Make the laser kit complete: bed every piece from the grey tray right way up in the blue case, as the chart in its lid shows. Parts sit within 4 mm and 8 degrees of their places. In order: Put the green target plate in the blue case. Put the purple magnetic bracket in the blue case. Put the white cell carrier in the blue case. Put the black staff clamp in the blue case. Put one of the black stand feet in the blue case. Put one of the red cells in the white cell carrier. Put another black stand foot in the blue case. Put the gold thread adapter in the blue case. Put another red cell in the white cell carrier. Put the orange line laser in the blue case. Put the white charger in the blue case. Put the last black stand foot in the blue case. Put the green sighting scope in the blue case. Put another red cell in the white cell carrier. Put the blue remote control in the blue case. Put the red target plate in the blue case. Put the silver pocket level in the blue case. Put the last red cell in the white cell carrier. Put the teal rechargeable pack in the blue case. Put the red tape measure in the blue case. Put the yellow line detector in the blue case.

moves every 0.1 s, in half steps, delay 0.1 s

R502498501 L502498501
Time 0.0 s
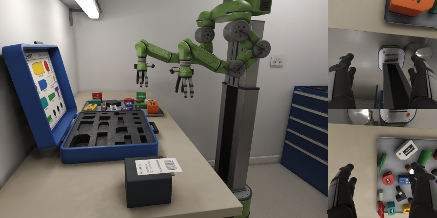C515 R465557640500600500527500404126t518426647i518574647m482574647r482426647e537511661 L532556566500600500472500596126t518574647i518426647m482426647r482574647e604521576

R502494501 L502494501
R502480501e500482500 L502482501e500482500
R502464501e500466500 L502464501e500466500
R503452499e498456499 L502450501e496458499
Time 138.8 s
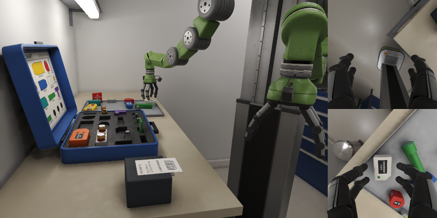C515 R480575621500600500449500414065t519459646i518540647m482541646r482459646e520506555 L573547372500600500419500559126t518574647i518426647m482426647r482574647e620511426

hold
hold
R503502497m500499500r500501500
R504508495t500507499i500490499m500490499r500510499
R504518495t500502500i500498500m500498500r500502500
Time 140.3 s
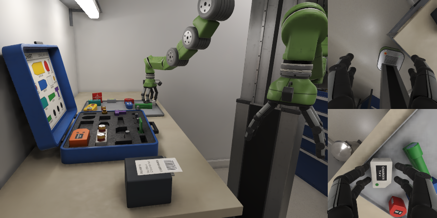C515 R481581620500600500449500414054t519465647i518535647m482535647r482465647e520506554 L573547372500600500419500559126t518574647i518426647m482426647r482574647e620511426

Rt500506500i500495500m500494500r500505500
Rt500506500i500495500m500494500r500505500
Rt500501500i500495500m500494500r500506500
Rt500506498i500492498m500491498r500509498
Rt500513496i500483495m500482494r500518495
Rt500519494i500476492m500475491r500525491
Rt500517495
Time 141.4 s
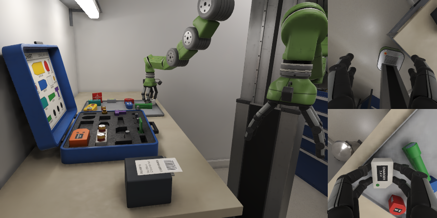C515 R480578619500600500449500414042t519471646i518529646m482529647r482471646e521507553 L573547372500600500419500559126t518574647i518426647m482426647r482574647e620511426

R488436468500482500500
R478436443500468500500
R470446419498454499500
R461462397498440499500
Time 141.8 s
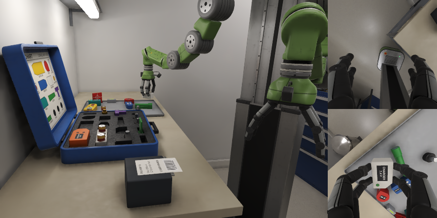C515 R476565608500600501470501405042t519471646i518529646m482529647r482471646e521511545 L573547372500600500419500559126t518574647i518426647m482426647r482574647e620511426

R453476381498432499500
R451484376498428499500
R451486376499428497500
R453486377498428499500
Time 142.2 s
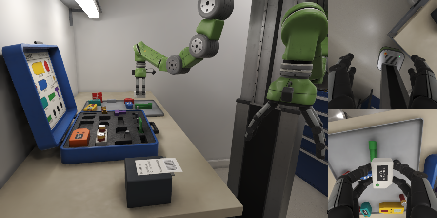C515 R465561582500600501522501402042t519471646i518529646m482529647r482471646e521516530 L573547372500600500419500559126t518574647i518426647m482426647r482574647e620511426

R453486377498428499500
R453486377498428499500
R452486374498426499500
R454486375498428499500
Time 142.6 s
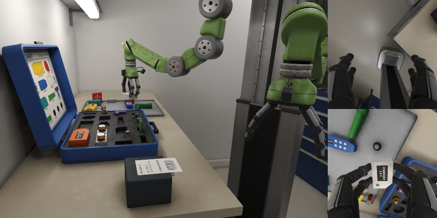C515 R454558555500600501570501429042t519471646i518529646m482529647r482471646e520516518 L573547372500600500419500559126t518574647i518426647m482426647r482574647e620511426

R453488377497428501500
R453488377497428501500
R455492377498430499500
R454496379497430501500
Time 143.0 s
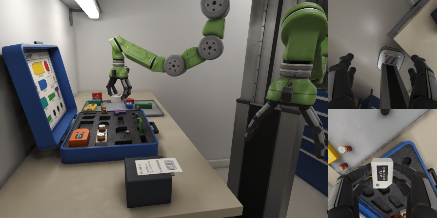C515 R443556528501600501597500475042t519471646i518529646m482529647r482471646e515514509 L573547372500600500419500559126t518574647i518426647m482426647r482574647e620511427

R459504390499436502500
R466514407499446502500
R476526432497460501500
R484534460497476501500
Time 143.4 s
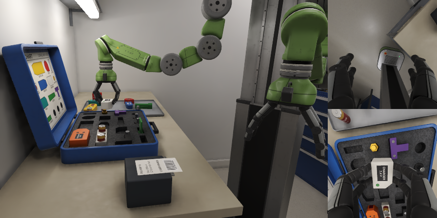C515 R435560507500600500599499516042t519471646i518529646m482529647r482471646e510513502 L573547372500600500419500559126t518574647i518426647m482426647r482574647e621511427

R494532481499488502500
R500524494
R504514501
R504506501
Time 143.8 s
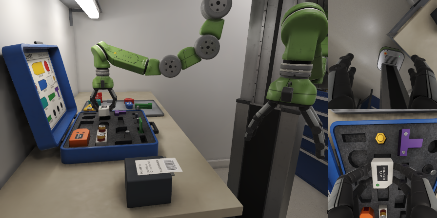C515 R434566504500600500598500522042t519471646i518529646m482529647r482471646e510515501 L573547372500600500419500559126t518574647i518426647m482426647r482574647e621511427

hold
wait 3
R504498501
hold
R504496501
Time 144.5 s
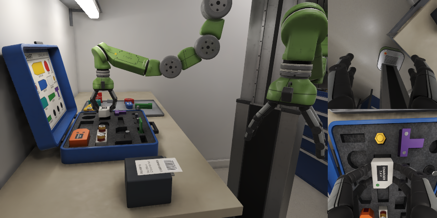C515 R434566505500600500598500521042t519471646i518529646m482529647r482471646e511515501 L573547372500600500419500559126t518574647i518426647m482426647r482574647e621511427

R504496501
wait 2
R502502505500498500500
R503506510
R504508506
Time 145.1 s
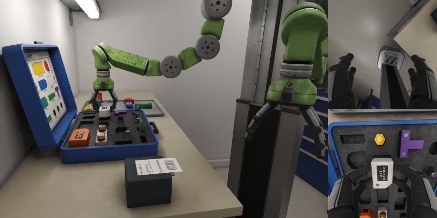C515 R434567506500600500597500522042t519471646i518529646m482529647r482471646e511515502 L573547372500600500419500559126t518574647i518426647m482426647r482574647e621511427

R504508501
R502504501
R502502501
hold
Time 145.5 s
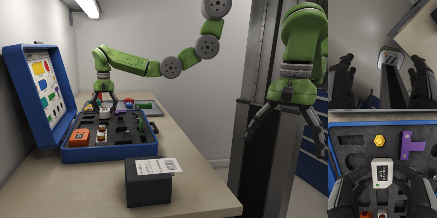C515 R434569506500600500597500522042t519471646i518529646m482529647r482471646e511516502 L573547372500600500419500559126t518574647i518426647m482426647r482574647e621511427

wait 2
R503498499
R503502497
R501504496
R503506499
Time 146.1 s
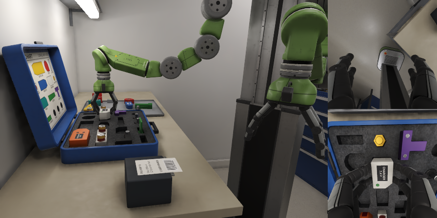C515 R434570506500600500598500522042t519471646i518529646m482529647r482471646e511516502 L573547372500600500419500559126t518574647i518426647m482426647r482574647e621511427

R502506501
R502506501
R503506499
R504506499
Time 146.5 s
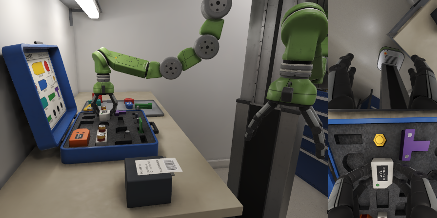C515 R434572506500600500597500522042t519471646i518529646m482529647r482471646e511517502 L573547372500600500419500559126t518574647i518426647m482426647r482574647e621511427

R502506501
R502508501
R503506499
R503506499
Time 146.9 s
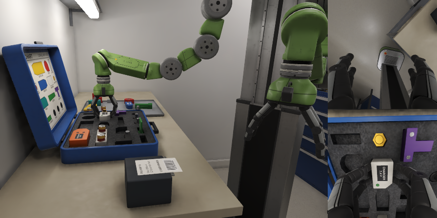C515 R434574506500600500598500522042t519471646i518529646m482529647r482471646e511517502 L573547372500600500419500559126t518574647i518426647m482426647r482574647e621511427

R502504501
hold
hold
hold
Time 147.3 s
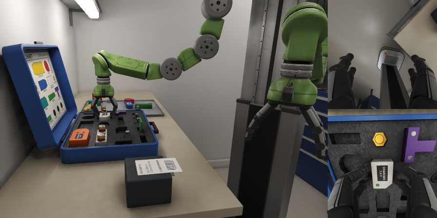C515 R434575506500600500597500522042t519471646i518529646m482529646r482471646e511517502 L573547372500600500419500559126t518574647i518426647m482426647r482574647e621511427

R504506501t500508498i500488497m500488497r500512497
Rt500499500i500499500m500499500r500500501
Ri500501500m500501500r500499500
R504504501t500499500i500502500m500502500r500499500
R504502501t500499500i500502500m500502500r500498500
R504498501t500498500i500503500m500503500r500497500
R504492499t500495500i500505500m500505500r500495500
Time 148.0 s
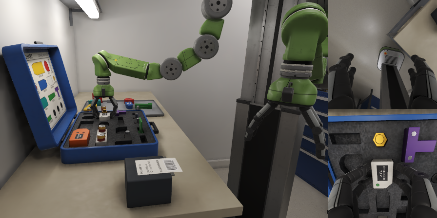C515 R434575506500600500597500522048t519468647i518532646m482532646r482468646e511517502 L573547372500600500419500559126t518574647i518426647m482426647r482574647e621511427

R504486499t500496500r500495500
R504478501i500502500r500497500
R502472501r500499500
R503474499
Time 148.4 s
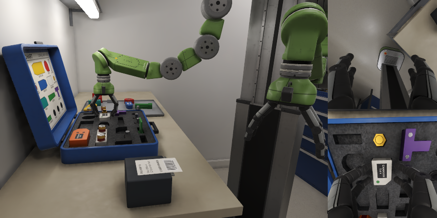C515 R434571506500600500597500522055t519464647i518536646m482536646r482464646e511516502 L573547372500600500419500559126t518574647i518426647m482426647r482574647e621511427

R503482499
hold
R502496501
hold
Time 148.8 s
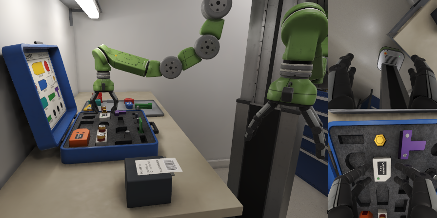C515 R434569506500600500597500522055t519464647i518536646m482536646r482464646e511516502 L573547372500600500419500559126t518574647i518426647m482426647r482574647e621511427

hold
R504488501t500503500i500498500m500498500r500503500
R506478506500504500500t500508500i500492500m500492500r500508500
R514472526500512500500t500512500i500489500m500488500r500512500
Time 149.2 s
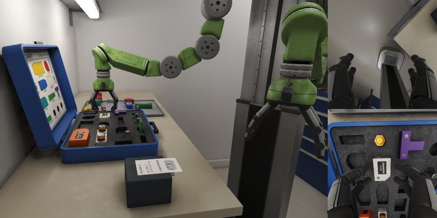C515 R434566506500600500598500521051t519467647i518534646m482534646r482467646e511515502 L573547372500600500419500559126t518574647i518426647m482426647r482574647e621511427

R525470549500522500500t500512500i500488500m500488500r500512500
R536474577500536500500t500502500i500498500m500498500r500503500
R546484602500546500500t500507498i500490498m500490498r500510498
R552496616500554500500t500502500i500497500m500497500r500503500
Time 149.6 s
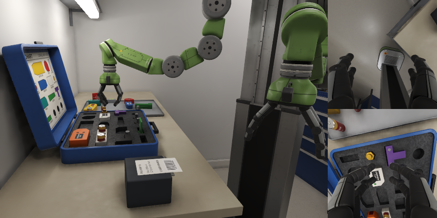C515 R441561522499600500600501496032t519476646i518524646m482524646r482476646e516516507 L573547372500600500419500559126t518574647i518426647m482426647r482574647e621511427

R553506623500558500500t500505499i500494499m500494499r500506499
R553514623501558498500t500510497i500488496m500488496r500513496
R553518623501556498500t500501500i500499500m500499500r500502500
R553522619501554498500t500497502i500503502m500503502r500496502
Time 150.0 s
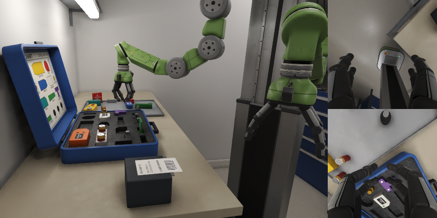C515 R453564550499600499589500454013t519485644i518514643m482514644r482487644e521518516 L573547372500600500419500559126t518574647i518426647m482426647r482574647e620511426

R550526609503552499500t500494502r500492503
R540528589502542501500
R530530564502530501500t500499500
R519526537503516499500
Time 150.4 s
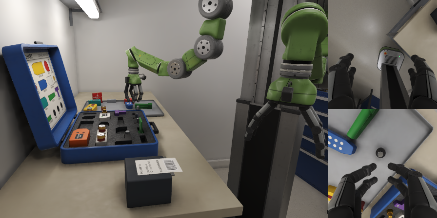C515 R461571569500600499569500428025t519480646i518520647m482520647r482480647e522519524 L573547372500600500419500559126t518574647i518426647m482426647r482574647e620511426

R508518513502506501500
R504508501502502501500
R503500499
hold
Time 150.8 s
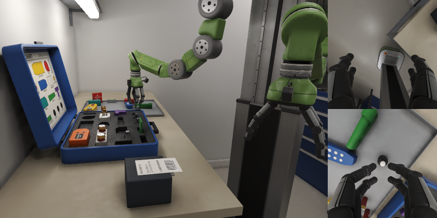C515 R462573571500600500567500426025t519479647i518520647m482520647r482480647e523520524 L573547372500600500419500559126t518574647i518426647m482426647r482574647e620511426

hold
R503504499
R503510499
R503520497
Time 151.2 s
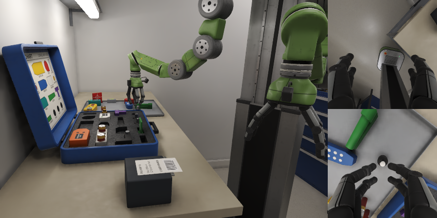C515 R462575571500600500567500426025t519479647i518520647m482520647r482479647e523520524 L573547372500600500419500559126t518574647i518426647m482426647r482574647e620511426

R503528497
R503526499
R503518499
R503508499
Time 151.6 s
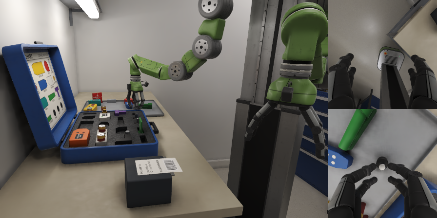C515 R462580571500600500567500426025t519479647i518520647m482520647r482479647e523522524 L573547372500600500419500559126t518574647i518426647m482426647r482574647e620511427

hold
hold
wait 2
Rt500505500i500495500m500495500r500505500
hold
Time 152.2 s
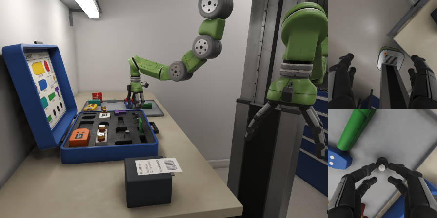C515 R462581571500600500567500426024t519480647i518520647m482520647r482480647e523522523 L573547372500600500419500559126t518574647i518426647m482426647r482574647e620511426

Rt500505500i500495500m500495500r500505500
Rt500505500i500495500m500495500r500505500
Rt500505500i500495500m500495500r500505500
Rt500501500i500495500m500495500r500505500
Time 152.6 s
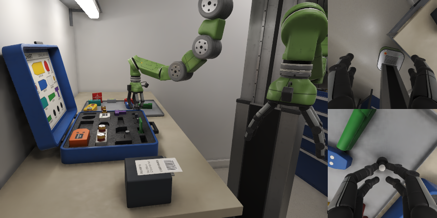C515 R462581571500600500567500426013t519486647i518515647m482514647r482486647e523522523 L573547372500600500419500559126t518574647i518426647m482426647r482574647e620511426

Rt500504498i500493497m500495498r500505498
Rt500508496i500487494m500490495r500510495
Rt500512494i500483492m500487493r500513493
Ri500484493
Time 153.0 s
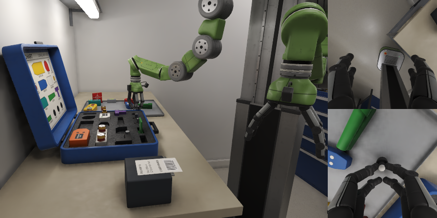C515 R462581571500600500567500426011t519486646i518513646m482506644r482494644e523522523 L573547372500600500419500559126t518574647i518426647m482426647r482574647e620511426

R503492499t500513495i500483493m500490496r500510496
R503482499m500491496r500509496
R502466494500498500500
R503446486500494500500
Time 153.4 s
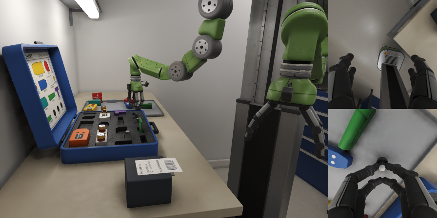C515 R462577570500600500568500426010t519487646i518513647m482506644r482494644e524521523 L573547372500600500419500559126t518574647i518426647m482426647r482574647e620511426

R506434466500484500500
R508428441500472500500
R511434417498462499500
R513446394499452497500
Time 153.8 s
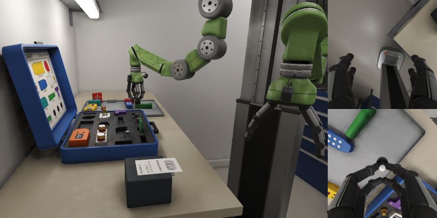C515 R464563558499600500580501441010t519487646i518513647m482506644r482494644e527519517 L573547372500600500419500559126t518574647i518426647m482426647r482574647e620511426

R514460379499446497500
R514474373498444499500
R512492383498446499500e541488457 Le500502500
R512508402499454497500
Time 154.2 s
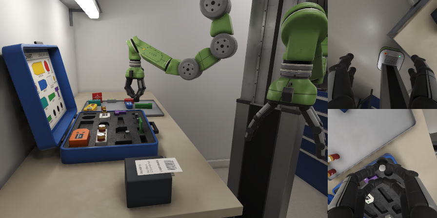C515 R466557532499600501597501477010t519487646i518513647m482506644r482494644e536517506 L573547372500600500419500559126t518574647i518426647m482426647r482574647e620511426

R509522427498466499500
R507534456498478499500
R506534479498490499500
R503526492
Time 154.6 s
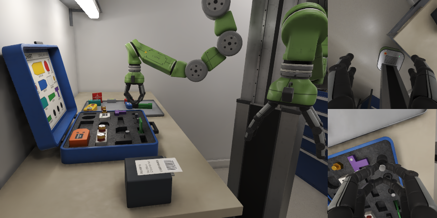C515 R467563521500600501600500495010t519487646i518513647m482506644r482494644e540519503 L573547372500600500419500559126t518574647i518426647m482426647r482574647e620511426

R503516499
R502506501
hold
hold
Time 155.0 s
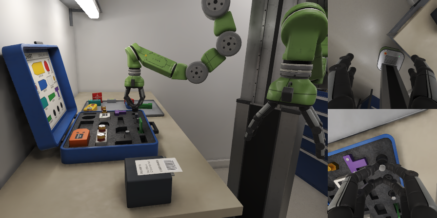C515 R467566521500600500600500495010t519487646i518513647m482506644r482494644e540521503 L573547372500600500419500559126t518574647i518426647m482426647r482574647e620511426

R501506503
R501512504
R501512504
R501508503
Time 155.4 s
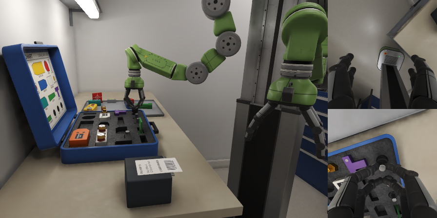C515 R467568521500600500600500495010t519487646i518513647m482506644r482494644e540521503 L573547372500600500419500559126t518574647i518426647m482426647r482574647e620511426

R502504501
hold
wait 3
R502500501
R502504501
